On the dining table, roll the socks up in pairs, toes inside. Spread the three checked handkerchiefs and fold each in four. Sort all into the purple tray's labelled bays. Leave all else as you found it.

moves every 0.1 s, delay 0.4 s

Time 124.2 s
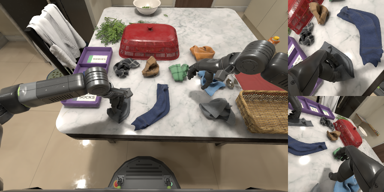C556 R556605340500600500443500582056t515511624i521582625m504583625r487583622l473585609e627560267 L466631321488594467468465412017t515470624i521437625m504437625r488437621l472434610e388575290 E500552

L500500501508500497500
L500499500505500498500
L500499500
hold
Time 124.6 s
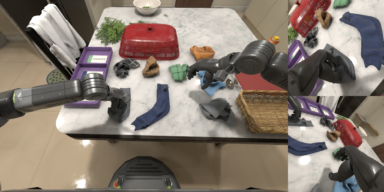C556 R556605340500600500443500582056t515511624i521582625m504583625r487583622l473585609e627560267 L467631322491597477467475409022t515472624i521435625m504434625r488434621l472432610e387575288 E500552

hold
hold
L499497498507500497500t500499500i500501500m500501500r500501500
L498496496514500495500t500498500i500502500m500502500r500502500l500501500
L497496494517500494500t500494499m500501500r500505500l500505500
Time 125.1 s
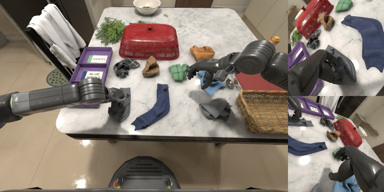C556 R556605340500600500443500582056t515511624i521582625m504583625r487583622l473585609e627560267 L467631323494598483466482408024t515473625i521434625m504433625r488433621l472432610e385576286 E500552

L498496494517500493500t500497500m500502500r500501500l500502500
L498497495518500493500t500496499i500501500m500501500r500504500l500504500e487505478
L498498495518500494500t501492498i500504499m500502499r500504500l500503500
L498499494517500494500t501500500i500499500m499500500r500502500l501501500
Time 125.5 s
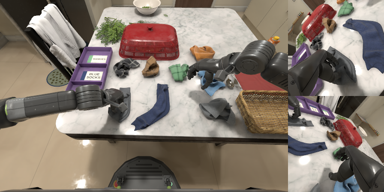C556 R556605340500600500443500582056t515511624i521582625m504583625r487583622l473585609e627560267 L467630323498600495466494406022t515472625i521435625m504435625r488435621l472433610e383577283 E500552

L498499494515500494500t500496499i500502500m500501500r500502500l501502500
L498499495506500497500t499502501i500500501l500501500
L498500496496500501500t500499501i500504500m500504500r500504500l500504500
L499500498491500504500t500499501i500505500m500504500
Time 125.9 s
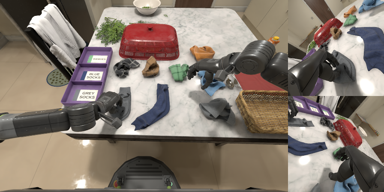C556 R556605340500600500443500582056t515511624i521582625m504583625r487583622l473585609e627560267 L467629322507598520466521408013t515465623i521438625m504436625r488439621l472437610e378580274 E500552

L500500498489500505500m500504500r500501500l500501500
L500499500486500505500t501491497i500505498r500502500l500502500
L499499500483500506500t501487496i500506498m500502499r500502500l500502500
L499498501482500507500t501492497i500503499r500501500l500501500
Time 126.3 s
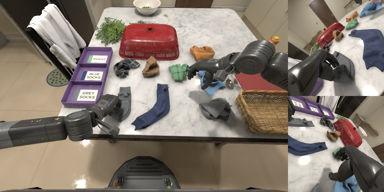C556 R556605341500600500443500582056t515511624i521582625m504583625r487583622l473585609e627560267 L466629320510597524467526409011t515465624i521439625m504439625r488442622l472440610e376581270 E500552

L500497500482501507500t500505501i500497501m500498500r500496500l500496500
L500497500482500507500t499512503i500494501m500496501r500494500l500494500e513488524
L500497500482500506500t499511503i500494501r500494500l500494500
L500498500482500506500t499509502i500495501m500496501r500495500l500495500
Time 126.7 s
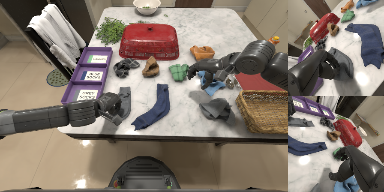C556 R556605340500600500443500582056t515511624i521582625m504583625r487583622l473585609e627560267 L466630319500600500466500406000t516455621i521445624m504442624r488444622l472442610e379578278 E500552

L500498500483500506500t500504500m500498500l500498500
L500498498491500503500t500505500i500496500m500496500r500496500l500496500
L499498496501500500500t500502500i500499500m500499500r500499500l500499500
L497499494506500498500t500505500i500495500m500495500r500495500l500495500
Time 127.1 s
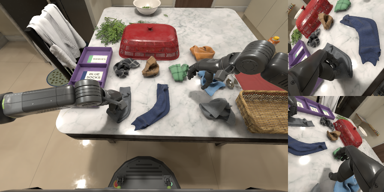C556 R556605340500600500443500582056t515511624i521582625m504583625r487583622l473585609e627560267 L465629318491596475467473410014t515467625i521438625m504438625r488438621l472435610e384574287 E500552

L497500493507500498500t500502500i500498500m500498500r500498500l500498500
L497500493507500497500t500506500i500494500m500494500r500494500l500494499
L498500494507500497500t500502500i500498500m500499500r500499500l500498499
L498500495506500498500t500506500i500494500m500494500r500494500l500494500
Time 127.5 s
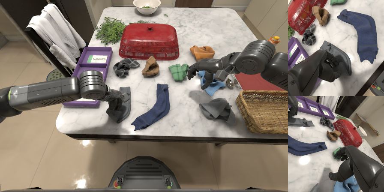C556 R556606340500600500443500582056t515511624i521582625m504583625r487583622l473585609e627560267 L465628317489595470467468411020t515471624i521436626m504435625r488435622l472433610e386573289 E500552

L498501494506500498500t501502500i500498500m500499500r500499500l500499500
L498501494507500497500t501507500i500494500m500494500r500494500l500494500
L498501495507500497500t500502500i500499500m500499500r500499500l500499500
L498501495506500498500t500507500i500494500m500494500r500494500l500493500
